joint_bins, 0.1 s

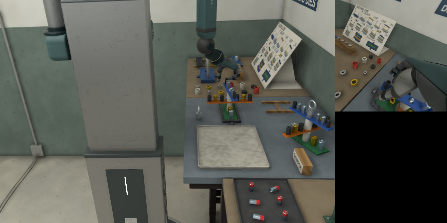R joints 60 64 117 -43 33, 336 -410 136, 36 3 -93, 9 -100 0, 49, tips 16 10 127, 19 89 128, 5 58 112. Torso joints 932. Base. Camera -1009 -222 662, 89 6 -46, 5 -100 -4

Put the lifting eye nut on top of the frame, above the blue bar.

128 128 128 128 128 251 128 127 128 129 131 127 128 128 128 128 128 128 128
